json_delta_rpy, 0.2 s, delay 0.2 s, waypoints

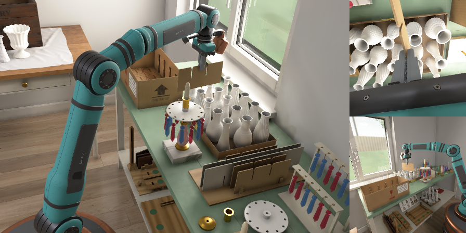R 792 190 290, 0 0 -100, 5 100 0, 2. Base. Camera -90 -940 962, 47 69 -55, 85 -52 6

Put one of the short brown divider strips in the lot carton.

{"arm": {"position": {"x": -75.0, "y": 123.9, "z": -0.2}, "rotation": {"roll": 0.3, "pitch": 0.1, "yaw": -1.3}, "grip": 0.00}}
